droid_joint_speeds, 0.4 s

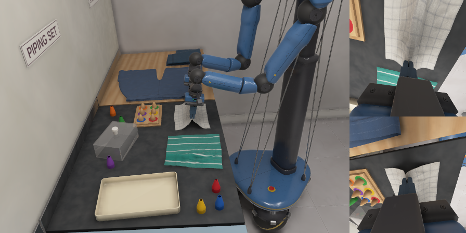R joints -3 0 112 0 -101 115, 468 -198 871, 19 1 -98, -91 38 -18, 2. L joints -25 21 84 0 -97 -87, 544 -4 871, 13 -6 -99, -92 37 -14, 2. Torso joints 704. Base. Camera 1068 1199 1692, -28 -80 -53, -93 37 -6

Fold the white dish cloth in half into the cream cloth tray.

[-0.01, -0.01, 0.61, 0.00, -0.25, 0.01, 1.00, 0.00, 0.00, 0.60, 0.00, -0.36, 0.00, 0.98, 0.000, 0.000, 0.000, 0.000]
